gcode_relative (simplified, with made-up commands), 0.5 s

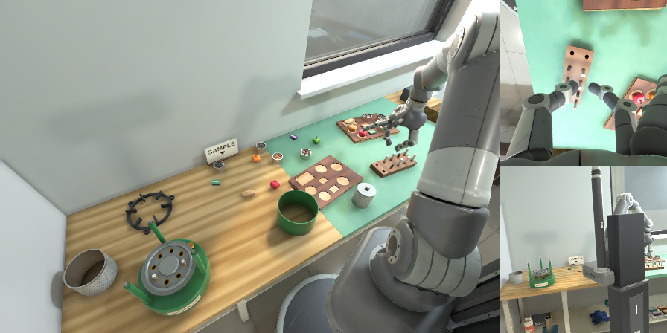R 238 -566 136, 0 1 -100, 96 -29 -1, 17, tips 0 -22 176, 30 125 156, 0 19 178, -30 124 157. Camera 184 353 767, 48 -50 -72, -74 -67 -4

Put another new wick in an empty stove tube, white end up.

G91 G1 X-1.0 Y-1.6 Z-32.7 A0.0 B0.0 C0.0 S16.9
